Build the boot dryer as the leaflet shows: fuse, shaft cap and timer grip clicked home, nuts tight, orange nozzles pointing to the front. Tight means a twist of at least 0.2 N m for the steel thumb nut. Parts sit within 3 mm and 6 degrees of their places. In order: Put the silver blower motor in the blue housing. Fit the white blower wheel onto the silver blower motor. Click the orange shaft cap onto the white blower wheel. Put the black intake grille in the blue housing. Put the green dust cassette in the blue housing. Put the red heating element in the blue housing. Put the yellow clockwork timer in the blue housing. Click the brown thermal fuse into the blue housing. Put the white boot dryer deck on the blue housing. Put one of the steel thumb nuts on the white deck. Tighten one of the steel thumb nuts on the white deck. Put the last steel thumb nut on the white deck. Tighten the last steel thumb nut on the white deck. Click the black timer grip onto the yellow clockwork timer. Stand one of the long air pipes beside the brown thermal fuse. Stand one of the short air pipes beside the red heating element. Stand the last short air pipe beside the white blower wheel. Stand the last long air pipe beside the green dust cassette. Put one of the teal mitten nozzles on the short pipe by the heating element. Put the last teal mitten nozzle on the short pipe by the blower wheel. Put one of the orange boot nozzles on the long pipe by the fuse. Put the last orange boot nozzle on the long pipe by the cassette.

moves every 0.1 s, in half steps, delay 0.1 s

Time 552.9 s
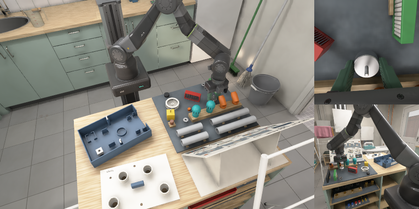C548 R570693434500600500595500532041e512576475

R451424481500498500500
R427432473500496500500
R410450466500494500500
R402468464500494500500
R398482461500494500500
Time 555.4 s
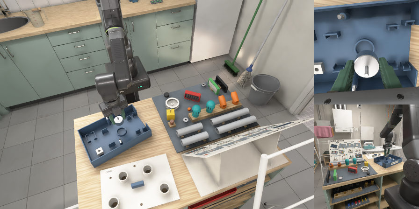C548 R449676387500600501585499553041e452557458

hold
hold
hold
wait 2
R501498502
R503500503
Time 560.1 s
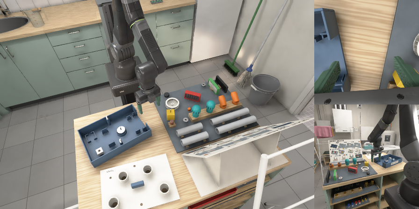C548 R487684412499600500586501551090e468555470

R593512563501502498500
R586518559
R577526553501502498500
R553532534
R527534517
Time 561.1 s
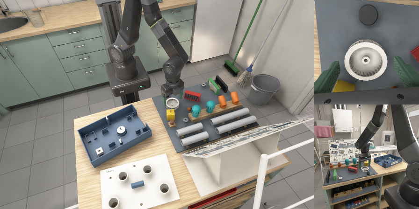C548 R515693430500600500588500548090e484559474

hold
R498498499
R496498499
hold
R498500499
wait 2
R498500501
R499506502
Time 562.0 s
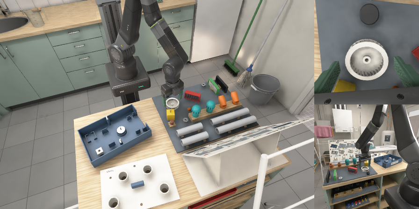C548 R515693430500600500587500548090e484559474

R500510500
R500510500
R498510499
R498510499
R498510499
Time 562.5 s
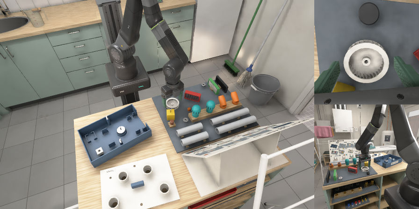C548 R515696430500600500587500548090e485560473

R499510502
R498510501
R498510501
R498506501
R499502502
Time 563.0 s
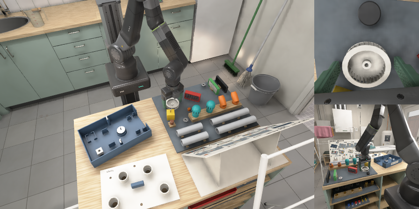C548 R515699430500600500587500548090e487561471

hold
R498500499500500500471
hold
hold
hold
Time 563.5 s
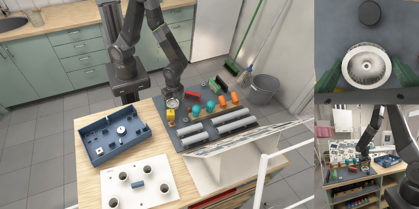C548 R515699430500600500587500548075e488562471

hold
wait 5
R499486502
R498470501
R491448496
R480434489
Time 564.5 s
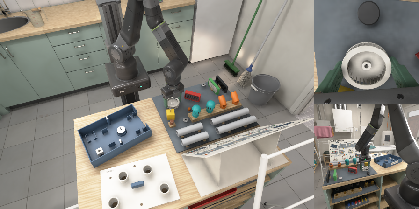C548 R515696430500600500587500548073e486560472

R458432477
R437440463
R424458451500498500500
R417476445
R415490445499498502500
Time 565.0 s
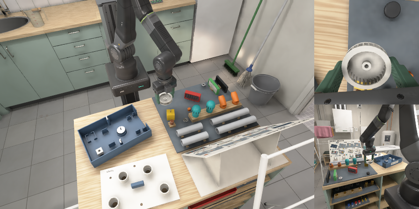C548 R503681422501600500587499549073e471554476

R413498444499498502500
R413502444499498502500
R413504444499498502500
R413504444
R413504444499498502500
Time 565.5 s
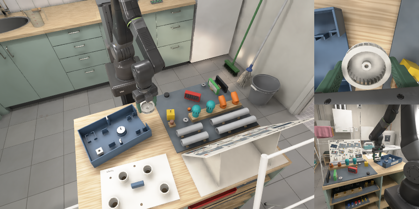C548 R480680407500600501586499551073e463554469

R413504444
R415504445498498499500
R420504448498496499500
R429504455
R447502466
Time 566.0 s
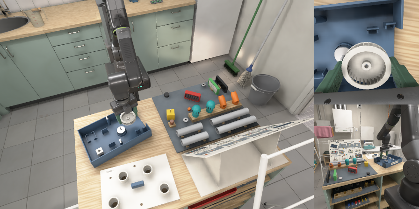C548 R457681392501600500585499553073e456558458

R464500478499500502500
R482500491
hold
hold
R501498502
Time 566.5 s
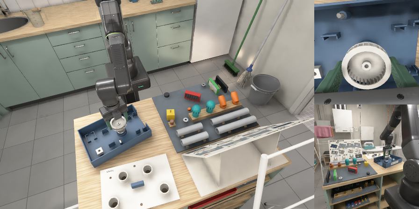C548 R449682386500600500585500553073e453559454

hold
hold
R501498504
hold
hold
R501498502
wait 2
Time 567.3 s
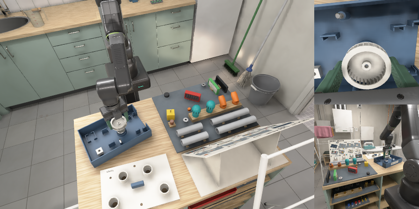C548 R449682386500600500585500553073e453559454

R499512502
R499524502
R499524502
R499516502
R499514502
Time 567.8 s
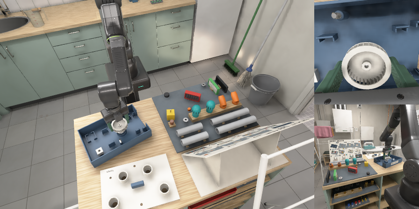C548 R449686386500600500585500553073e453561452

R499514502
hold
hold
hold
R501516502
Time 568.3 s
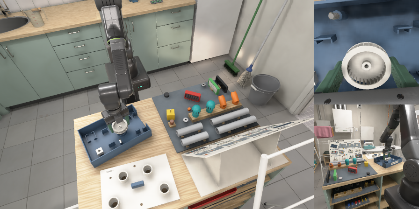C548 R449688386500600500585500553073e454562450

R501532502
R501526502
hold
hold
R499498502500500500513
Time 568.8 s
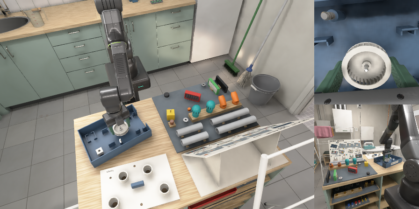C548 R449693386500600500585500553073e454564447

hold
hold
hold
hold
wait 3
R501470504
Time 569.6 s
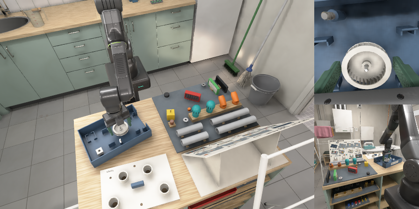C548 R449693386500600500585500553086e454564447

R503442505500502500500
R516430510500514500500
R533438515500526500500
R545456518500534500500
R549474519500538500460
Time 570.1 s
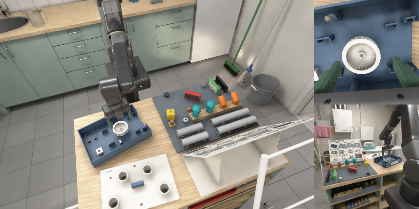C548 R453680388500600500590500544086e454558456

R549486519500540500460
R546492520501540498460
R546496520501540498500
R548496521500540500460
R549498519500538500476
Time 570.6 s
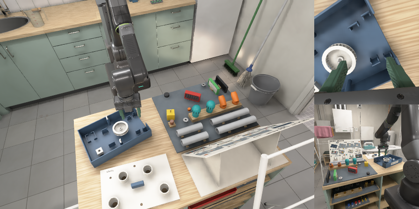C548 R466676393500600500600500509055e458556462

R547500518501538498500
R546502520501540498500
R548502521500540500500
R548502521500538500500
R546502520501538498500
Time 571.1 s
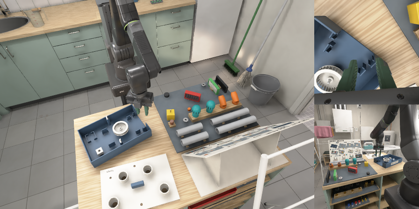C548 R479676398500600500596500472031e463556465

R547502518501540498500
R547502518500540500500
R546504520500540500500
R546504520500538500500
R547502518501538498500
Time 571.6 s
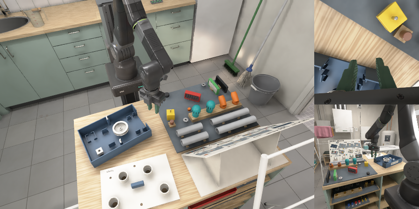C548 R492677402499600500580501439031e469556467

R547502518499540498500
R546502520498540499500
R548502521500538500500
R549502519501538498500
R547502518501540498500
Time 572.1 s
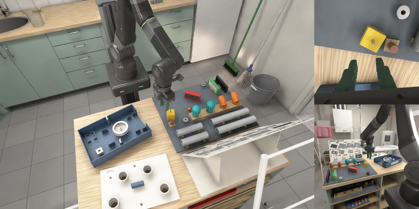C548 R505678407499600500553500415031e474557469

R544504520500540500500
R546504520500540500500
R547506518501538498500
R547506518501538498500
R544510520500540500500
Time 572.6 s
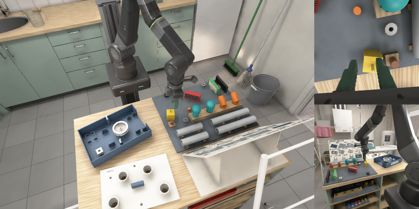C548 R518680412500600500518500402031e480559470

R546514520500540500500
R547518518501540498500
R545522518501538498500
R543532517498536499500
R539540516498532499500
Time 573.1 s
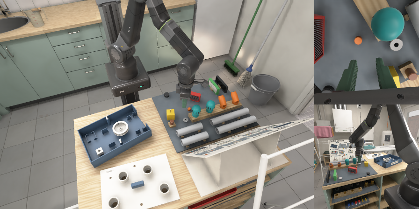C548 R531684417500600501481501402031e488562470

R526544513500524500500
R513540507501512498500
R503524503501504498500
hold
hold
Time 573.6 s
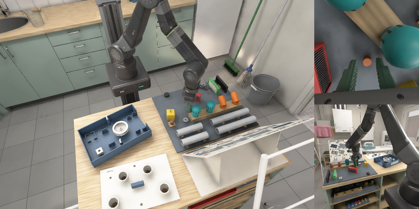C548 R537695419500600500464500407031e496568468

hold
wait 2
R496498501
hold
R496498501
hold
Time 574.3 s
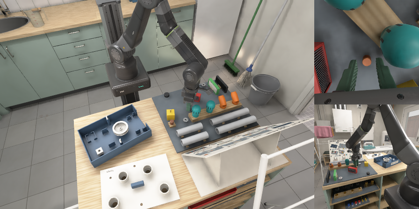C548 R537695419500600500464500407031e496568468

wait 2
R498500499
R498504501
R498508501
R499510502
R499510502
R498510501
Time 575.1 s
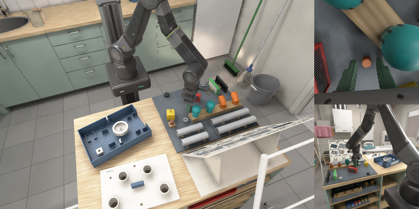C548 R537696419500600500464500407031e497568467

R498510501
R498508501
R498506501
hold
hold
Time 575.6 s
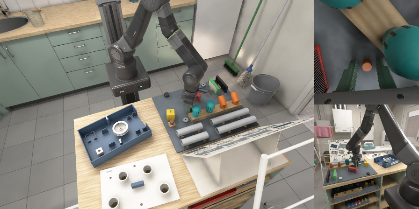C548 R537699419500600500464500407031e499570466

R498498501500500500469
hold
hold
hold
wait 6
R498486501
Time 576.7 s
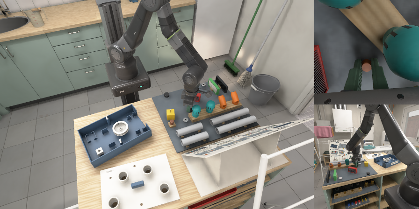C548 R537699419500600500464500407015e499570466

R496470499
R488446497500494500500
R479430494500484500500
R465432491500474500500
R456448487500466500500
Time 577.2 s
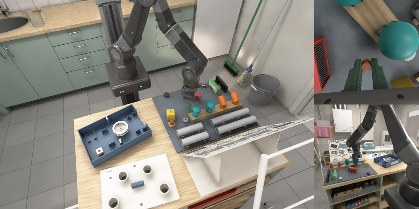C548 R535689419500600500469500405015e493565469

R453464484500464500500
R451474483500462500500
R453480484499462502500
R453484484499462502500
R453488484500462500500
